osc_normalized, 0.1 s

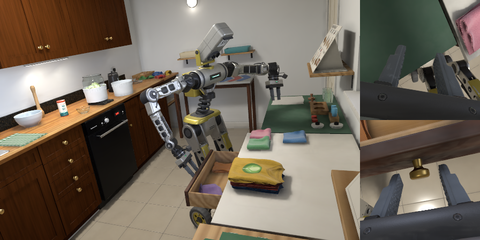R 264 -462 741, 53 21 -82, 38 -92 1, 52. L 409 237 991, 20 -22 -96, -34 -93 14, 40. Base. Camera 1232 -1415 1501, -70 65 -31, 71 69 -14

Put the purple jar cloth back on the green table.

[-0.022, -0.013, 0.040, -0.002, 0.010, 0.001, 0.06, 0.000, 0.000, 0.000, 0.000, 0.000, 0.000, 0.27, 0.000, 0.000, 0.000]
